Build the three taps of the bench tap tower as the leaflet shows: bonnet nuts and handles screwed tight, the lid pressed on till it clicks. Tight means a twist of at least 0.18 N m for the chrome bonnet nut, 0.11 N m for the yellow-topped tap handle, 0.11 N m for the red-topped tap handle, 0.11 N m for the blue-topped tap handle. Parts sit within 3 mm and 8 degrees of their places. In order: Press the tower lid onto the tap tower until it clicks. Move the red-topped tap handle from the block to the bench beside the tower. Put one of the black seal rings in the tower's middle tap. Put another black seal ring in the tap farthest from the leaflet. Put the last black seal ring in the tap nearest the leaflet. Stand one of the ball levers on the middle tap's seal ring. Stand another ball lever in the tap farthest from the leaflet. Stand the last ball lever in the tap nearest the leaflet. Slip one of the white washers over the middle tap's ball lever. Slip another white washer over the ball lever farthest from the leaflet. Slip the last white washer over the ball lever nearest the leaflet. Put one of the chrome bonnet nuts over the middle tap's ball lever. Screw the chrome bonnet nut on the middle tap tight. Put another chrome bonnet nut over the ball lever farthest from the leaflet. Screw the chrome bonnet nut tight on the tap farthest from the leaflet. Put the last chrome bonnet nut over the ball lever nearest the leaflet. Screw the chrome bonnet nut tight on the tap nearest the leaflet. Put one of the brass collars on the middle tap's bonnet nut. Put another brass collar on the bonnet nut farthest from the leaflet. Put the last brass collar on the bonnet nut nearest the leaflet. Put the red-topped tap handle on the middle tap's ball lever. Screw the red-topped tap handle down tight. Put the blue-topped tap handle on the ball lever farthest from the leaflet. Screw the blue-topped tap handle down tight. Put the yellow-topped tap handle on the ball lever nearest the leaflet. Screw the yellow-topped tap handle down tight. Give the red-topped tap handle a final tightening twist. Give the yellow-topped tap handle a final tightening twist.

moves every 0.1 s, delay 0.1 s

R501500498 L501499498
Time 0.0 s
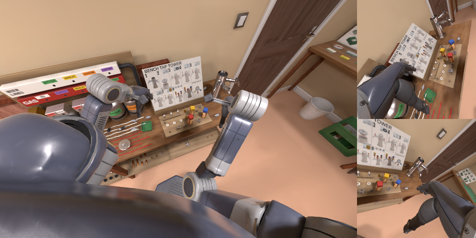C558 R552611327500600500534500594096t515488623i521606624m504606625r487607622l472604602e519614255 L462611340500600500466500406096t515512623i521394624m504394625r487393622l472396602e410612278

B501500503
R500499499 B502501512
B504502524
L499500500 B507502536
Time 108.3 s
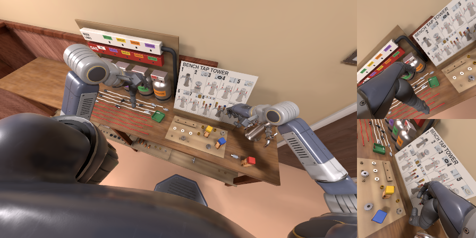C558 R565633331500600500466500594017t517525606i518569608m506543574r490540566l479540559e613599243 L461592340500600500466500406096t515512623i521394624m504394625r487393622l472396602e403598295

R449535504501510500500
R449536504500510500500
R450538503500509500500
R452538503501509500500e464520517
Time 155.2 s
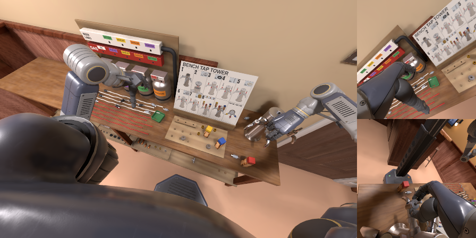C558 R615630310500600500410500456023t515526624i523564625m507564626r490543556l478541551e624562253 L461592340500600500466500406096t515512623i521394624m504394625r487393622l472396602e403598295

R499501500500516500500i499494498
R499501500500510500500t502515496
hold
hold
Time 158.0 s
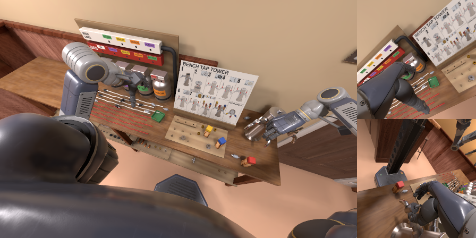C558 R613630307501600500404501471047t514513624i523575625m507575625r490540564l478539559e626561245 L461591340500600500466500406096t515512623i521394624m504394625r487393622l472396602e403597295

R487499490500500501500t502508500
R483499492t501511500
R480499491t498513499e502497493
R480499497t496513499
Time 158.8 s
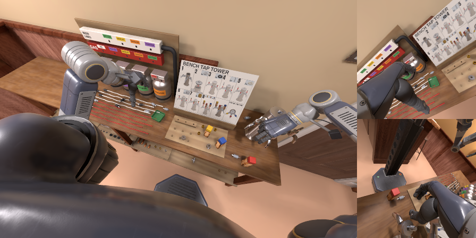C558 R602629307500600500404500471038t515522624i523575625m507575625r490540566l478539559e627562246 L461591340500600500466500406096t515512623i521394624m504394625r487393622l472396602e403596296

R515499505
R517499501
R518500501t501495501e498497505
R517501498t504491502
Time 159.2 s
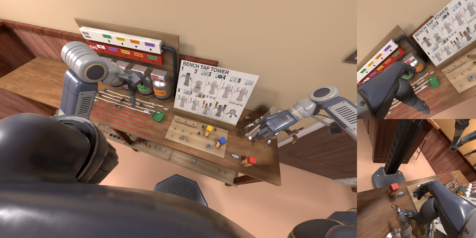C558 R608629310499600500405499470034t512526623i523575625m507575625r490540566l478539559e626562249 L462591340500600500466500406096t515512623i521394624m504394625r487393622l472396602e403596296

R516501492t505488502
R512501485t508489502
R505500481t511493501
R496499483t511500501
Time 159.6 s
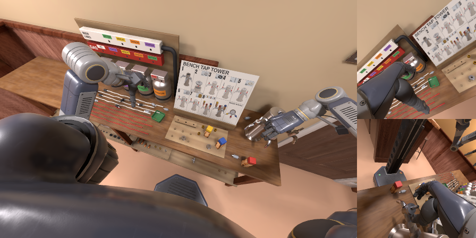C558 R612630307500600500405500470049t511511625i523575625m507575625r490540566l478539559e626562245 L461591340500600500466500406096t515512623i521394624m504394625r487393622l472396602e403597295

R488499489t507504500
R484499493t503505500
R483500492t499506500e502496493
R483500497t497506500e501496496
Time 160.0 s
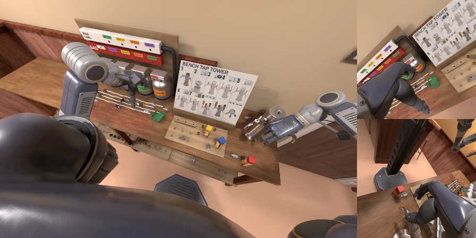C558 R607630304500600500404500471046t522514625i523575625m507575625r490540566l478539559e628561241 L461591340500600500466500406096t515512623i521394624m504394625r487393622l472396602e403597296

R485499505t495504499
R490499513t495502499
R497499518
R507500514
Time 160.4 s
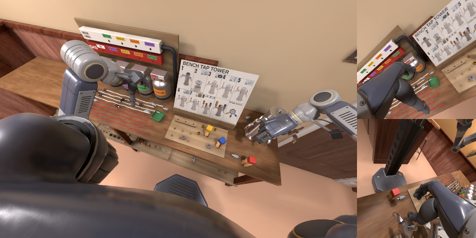C558 R602629307500600500404500471041t516519624i523575625m507575625r490540566l478539559e626561246 L461590340500600500466500406096t515512623i521394624m504394625r487393622l472396602e403596297

R515500505
R517499501
R518500501t501495501
R517501498t503491502e499497504
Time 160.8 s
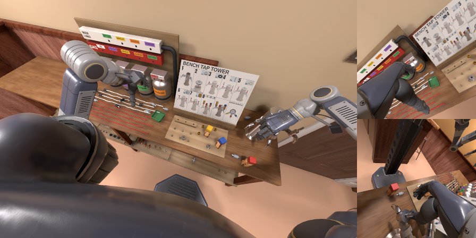C558 R608629310499600500405499470035t511526623i523575625m507575625r490540566l478539559e626562249 L462591340500600500466500406096t515512623i521394624m504394625r487393622l472396602e403596296

R516501491t505489502
R512501485t508490502
R504500482t511494501
R495499484t511501500
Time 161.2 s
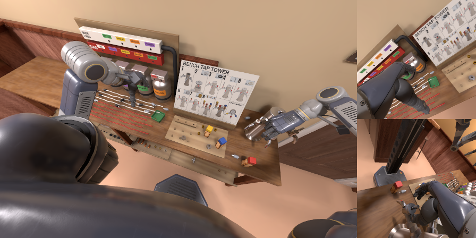C558 R612629307500600500405500470049t511511625i523575625m507575625r490540566l478539559e626561245 L461591340500600500466500406096t515512623i521394624m504394625r487393622l472396602e403596295

R488499489t507505500
R484499492t503506500
R483500492t499507500
R483500497t497506499e500499497
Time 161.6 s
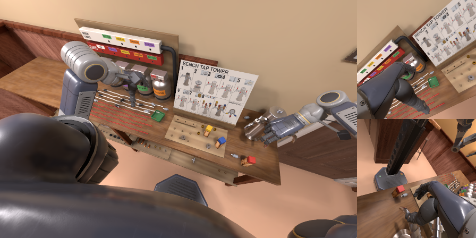C558 R607629304500600500404500471046t522515625i523575625m507575625r490540566l478539559e628561241 L461591340500600500466500406096t515512623i521394624m504394625r487393622l472396602e403596296

R484499505t495503499e498499508
R490499512t495501500e497499515
R498500517e495502519
R507499515e495502515
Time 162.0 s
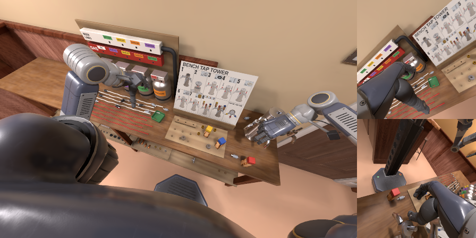C558 R602630307500600500404500471041t516519624i523575625m507575625r490540566l478539559e626561246 L461591340500600500466500406096t515512623i521394624m504394625r487393622l472396602e403597296

R515500506e497501508
R517500501e499501505
R517500500t501495500e499499506
R517500498t503491501
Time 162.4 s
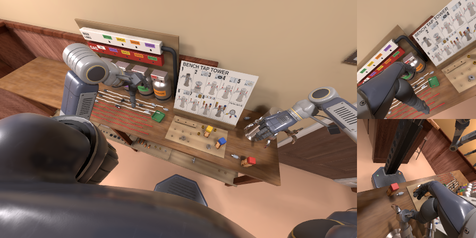C558 R607629310499600500405499470033t512527623i523575625m507575625r490540566l478539559e626561249 L462591340500600500466500406096t515512623i521394624m504394625r487393622l472396602e403596296

R516500492t506488501
R512500485t508489501
R505500481t511493501
R496500483t511500501
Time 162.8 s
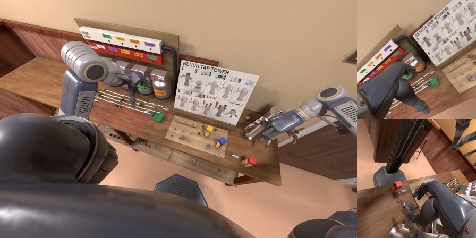C558 R612629307500600500405500470049t512511624i523575625m507575625r490540566l478539559e627561245 L461591340500600500466500406096t515512623i521394624m504394625r487393622l472396602e403596295

R488499490t506504500
R484499493t502505500
R483500492t499506500e502497492
R483500496t497507500
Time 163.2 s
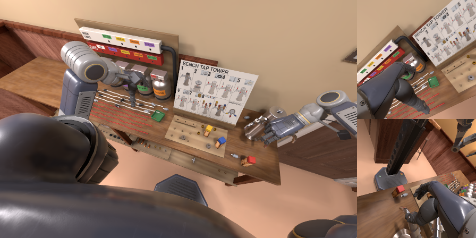C558 R607629304500600500404500471047t522514625i523575625m507575625r490540566l478539559e628561241 L461591340500600500466500406096t515512623i521394624m504394625r487393622l472396602e403596297

R484499505t496504500
R490499513t496502500
R498499518t496500500
R507500514
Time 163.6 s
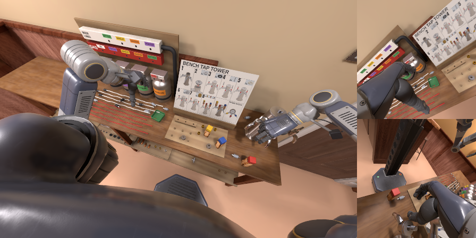C558 R602629307500600500404500471041t517519625i523575625m507575625r490540566l478539559e626561246 L461590340500600500466500406096t515512623i521394624m504394625r487393622l472396602e403596297

R514500505
R517499501e498499505
R518499501e498498506
R517500498t503491501e499497503
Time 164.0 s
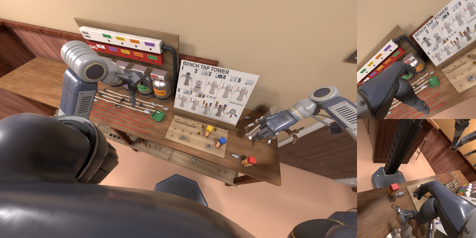C558 R608630310499600500405499470034t511526623i523575625m507575625r490540566l478539559e626562249 L461592340500600500466500406096t515512623i521394624m504394625r487393622l472396602e403597295

R516501492t506489501
R518502491t508488501
R519504495t511491501
R513503499t509497501
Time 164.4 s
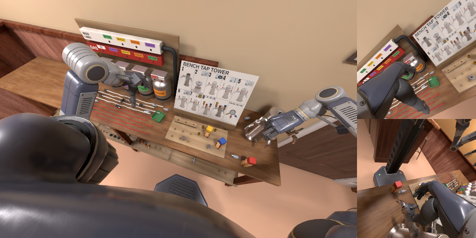C558 R614630309500600500405500470045t514515624i523575625m507575625r490540566l478539559e626562248 L461592340500600500466500406096t515512623i521394624m504394625r487393622l472396602e403597295

R505501500t500503500
Rt497505500
hold
hold
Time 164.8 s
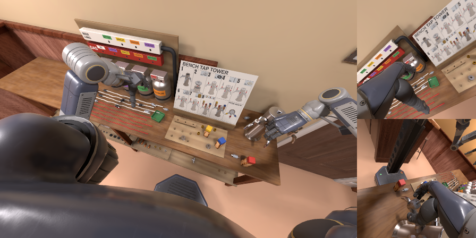C558 R616631310500600500404500470044t516517624i523575625m507575625r490540566l478539559e625563250 L461592340500600500466500406096t515512623i521394624m504394625r487393622l472396602e403597295

R500500499
hold
R495498497
R487496495
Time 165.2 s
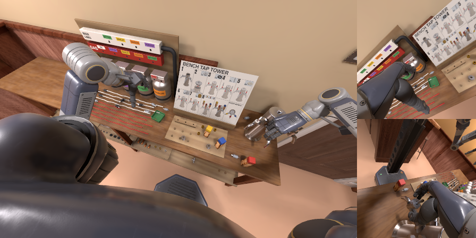C558 R616631310500600500404500471042t515518624i523575625m507575625r490540566l478539559e625563249 L461592340500600500466500406096t515512623i521394624m504394625r487393622l472396602e403597295

R487496492
R492498488e503497488
R492499488t500505499e503497490
R487499491t501508499e502499493
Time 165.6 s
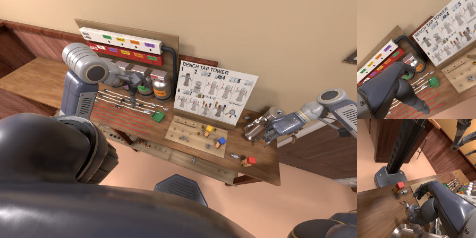C558 R612631306500600500404500471049t514511625i523575625m507575625r490540566l478539559e627562244 L461592340500600500466500406096t515512623i521394624m504394625r487393622l472396602e403598295

R483499492t501511499e502500494
R480499491t499514499
R479499496t496514499
R482499506t496507499
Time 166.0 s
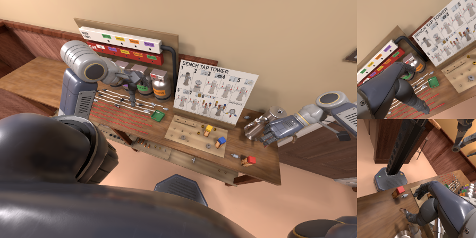C558 R605629303500600500404500471040t517520624i523575625m507575625r490540566l478539559e627560241 L461590340500600500466500406096t515512623i521394624m504394625r487393622l472396602e402596297

R489499514t499498500
R498500518t500495501
R508500513
R515499505e497499508
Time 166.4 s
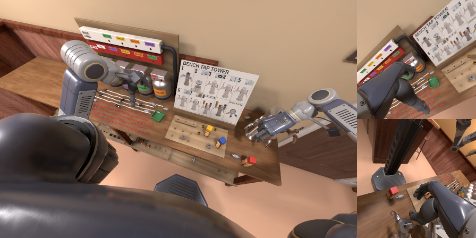C558 R603629309500600500404500470040t515520624i523575625m506575625r490540566l478539559e626562247 L461590340500600500466500406096t515512623i521394624m504394625r487393622l472396602e403596296

R517499501e498497505
R517500501e498499505
R517501498t503490501e499499501
R517501492t506488502
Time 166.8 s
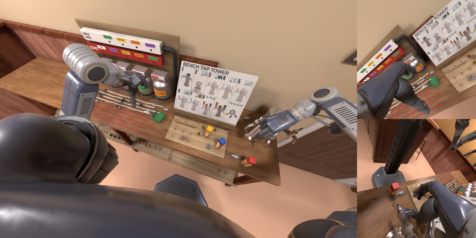C558 R609630311499600500405499470033t510527623i523575625m507575625r490540566l478539559e626562249 L462592340500600500466500406096t515512623i521394624m504394625r487393622l472396602e404597295

R512501486t508487502
R505501482t512491501
R496501483t512498500
R489500488t508504500
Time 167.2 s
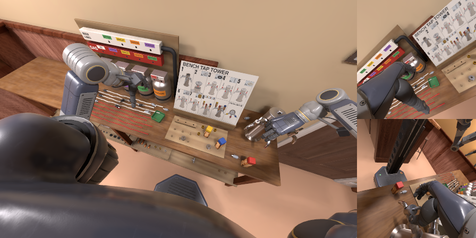C558 R612630306500600500405500470050t516510625i523575625m507575625r490540566l478539559e627562244 L461592340500600500466500406096t515512623i521394624m504394625r487393622l472396602e403597295

R485499492t503506500
R483499492t500507500e502498492
R483499497t497507500e501496496
R484499505t495504500
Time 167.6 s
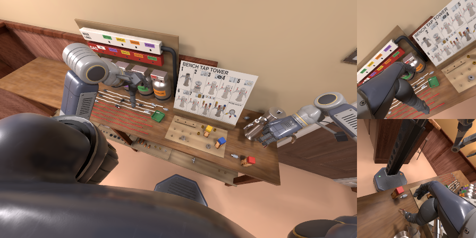C558 R606630303500600500404500471044t521516624i523575625m507575625r490540566l478539559e628561241 L461591340500600500466500406096t515512623i521394624m504394625r487393622l472396602e403597296

R489499513t495502500
R498500517
R507500514
R514500506t499500500
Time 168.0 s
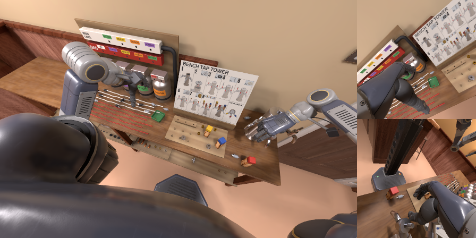C558 R603630309500600500404500471042t516518624i523575625m506575625r490540566l478539559e626562247 L461591340500600500466500406096t515512623i521394624m504394625r487393622l472396602e403597296

R517499501
R518499500
R517500498t503491501e499498502
R516501492t505489501e501496497
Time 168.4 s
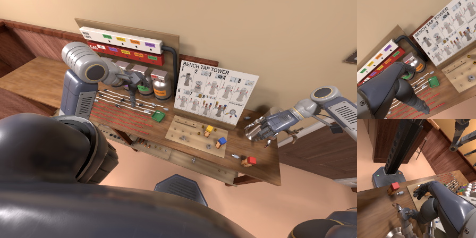C558 R609629311499600500405499470034t510526623i523575625m507575625r490540566l478539559e626562249 L462591340500600500466500406096t515512623i521394624m504394625r487393622l472396602e404597295

R511501486t508489501
R505502482t511492501
R496501484t511499501
R488500489t508504501
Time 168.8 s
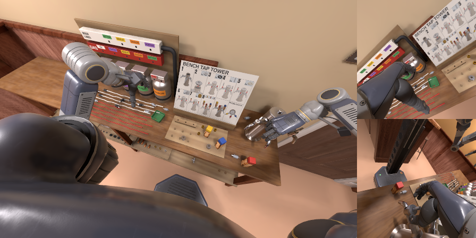C558 R612630306500600500405500470050t516510624i523575625m507575625r490540566l478539559e627562244 L461591340500600500466500406096t515512623i521394624m504394625r487393622l472396602e403597295

R484499492t503506500
R483500491t500507500
R483500496t497507500e501497496
R484499505t495504500
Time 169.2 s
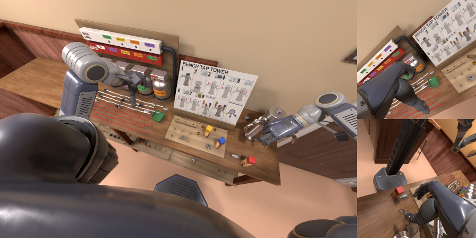C558 R605630303500600500404500471044t521516625i523575625m507575625r490540566l478539559e628561241 L461591340500600500466500406096t515512623i521394624m504394625r487393622l472396602e403597296

R490499513t495502500
R498500518
R507500514
R514499505
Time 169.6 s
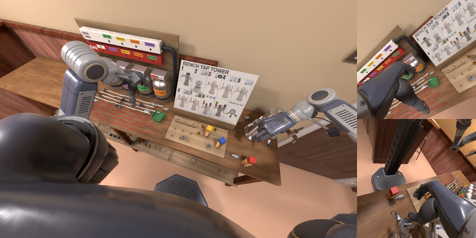C558 R603629309500600500404500470042t516518625i523575625m506575625r490540566l478539559e626562247 L461591340500600500466500406096t515512623i521394624m504394625r487393622l472396602e403596296

R517499501
R518500501t501495500
R517500498t503491501e499497503
R516500492t505488501e501496497
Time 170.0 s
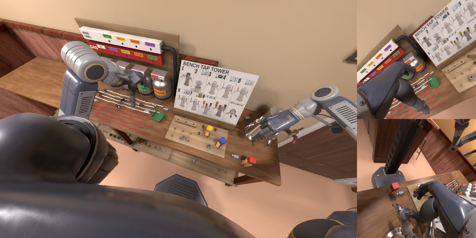C558 R609629311499600500405499470034t510526623i523575625m507575625r490540566l478539559e626562249 L462591340500600500466500406096t515512623i521394624m504394625r487393622l472396602e404596296

R517502491t508488501e501497498
R519503495t510491501e499500504
R514503499t509497501e497503505
Rt500503500
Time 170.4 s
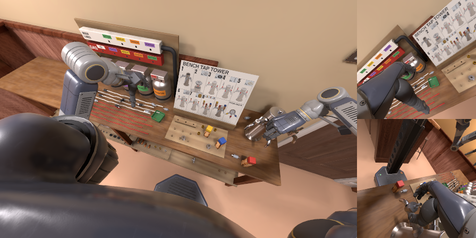C558 R616630309500600500404500471047t517513624i523575625m507575625r490540566l478539559e625562249 L461591340500600500466500406096t515512623i521394624m504394625r487393622l472396602e403596296

R500501500t497505500
Rt497505500
hold
hold
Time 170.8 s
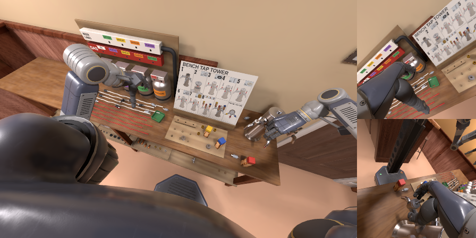C558 R616632310500600500404500470043t516518624i523575625m507575625r490540566l478539559e625563250 L461592340500600500466500406096t515512623i521394624m504394625r487393622l472396602e403597295

Rm500499500
Rt499509500i500492500m500491500
Rt499512500i500489500m500488500
Rt500512500i500489500m500489500
Rt500504500i500499500m500500499
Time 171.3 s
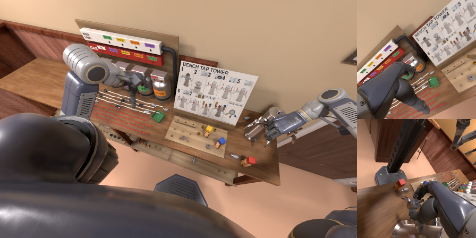C558 R616632310500600500404500470026t515527625i524567625m507567626r490540566l478539559e625563250 L461592340500600500466500406096t515512623i521394624m504394625r487393622l472396602e403597295

Rt501508498i500497499m499495498
Rt502523492i499490497m499488495r500500498l501500498
Rt504534485i498482494m499481492r500500497
Rt504537483i497480493m499479491l501501497
